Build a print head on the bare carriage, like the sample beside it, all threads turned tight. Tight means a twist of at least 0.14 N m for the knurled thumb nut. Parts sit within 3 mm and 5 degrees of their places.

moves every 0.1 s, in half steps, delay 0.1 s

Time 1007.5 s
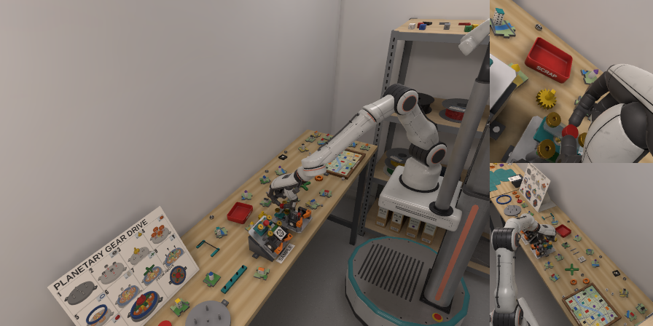C532 R525733522500600501420499561006t525547654i525584657m509564589r485561579l469559572e640619535

hold
Rt500504499i500496498
Rt500501500i500498499
Rt500499500i500501500
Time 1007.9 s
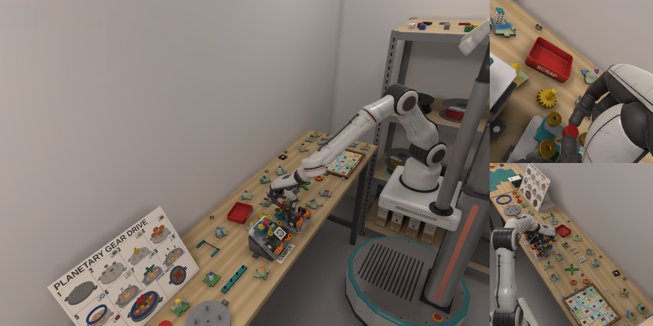C532 R525733522500600501420499561007t525546654i525584656m509564589r485561579l469559572e640619535

Rt500499500i500501500
Rt500498500i500502500
hold
Ri500501500
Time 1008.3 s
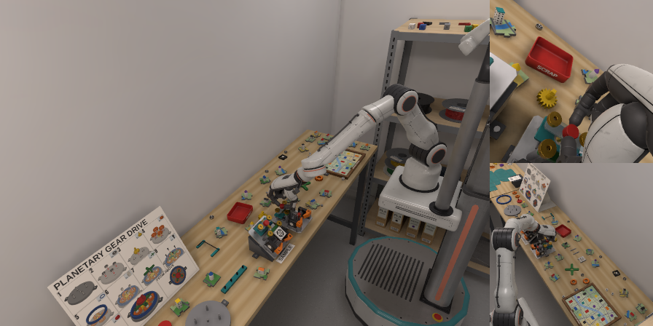C532 R525733521500600501420499561010t525544654i525587657m509564589r485561579l469559572e640619535

hold
Rt500501500i500502500m500498507r500499502l500499502
R502490501t500501500m500499508r500497509l501497507
R502482501m500499508r501498506l500498505
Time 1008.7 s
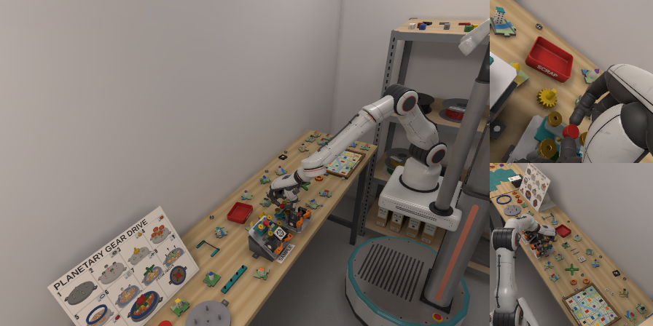C532 R525733522500600501420499561010t525544654i525588657m509563592r485560581l469559573e641619535

R502470501m499500509r501496506l501498508
R502464501m499500508r500497505l501499506
R502474501m500500506
Rm500500503r500500503
